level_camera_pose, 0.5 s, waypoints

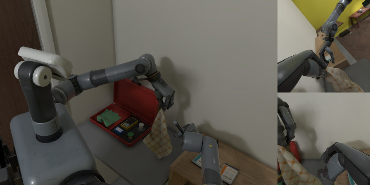R 187 840 885, -44 71 55, 78 0 62, 30, tips 17 24 124, 26 70 125, 6 70 125, -15 70 121. L 109 734 943, 0 100 1, -84 0 54, 0, tips 13 -43 124, 24 -55 126, 6 -54 126, -13 -48 121. Base. Camera 1855, 0 57 82, 100 0 0
R547710471456571555578500562030t500500500i500500500m500500500r500500500 L527683486500600501416500554000t500500500i500500500m500500500r500500500 B500500500

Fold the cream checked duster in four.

L527682486500600500446500584000t506476491i499516494m500509496
